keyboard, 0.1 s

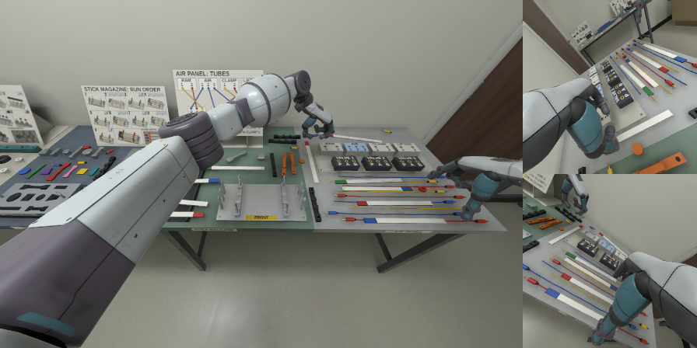R 551 419 302, 0 100 -1, 1 1 100, 85, tips 21 -14 152, 22 129 153, 8 54 93. L 244 476 647, 1 100 0, -100 1 0, 15, tips 24 -33 134, 26 -83 135, 8 -54 93. Base. Head 0 48. Camera 1435, 0 74 67, 100 0 0

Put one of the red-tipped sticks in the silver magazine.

R> a1 f4 x1 index 0 -5 1 L> d1 f4 s3
